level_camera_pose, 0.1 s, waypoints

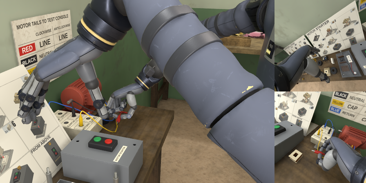R -60 442 792, -14 90 -40, -98 -8 16, 0, tips 18 36 106, 19 57 108, 6 45 63, -11 42 56, -22 42 51. L -114 208 402, 0 100 0, 100 0 -3, 96, tips 15 12 123, 21 -106 124, 4 -106 125, -13 -107 122, -28 -104 102. Base. Camera 1275, 0 39 92, 100 -1 0
R485611448486590460402492516000t500500500i500500500m500500500r500500500l500500500 L471552350500600500600500497096t500500500i500500500m500500500r500500500l500500500 B500500500

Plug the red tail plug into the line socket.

R483604448477596482403475491000t500504498i501494497m500500501l501500500 L472552350 B500500501
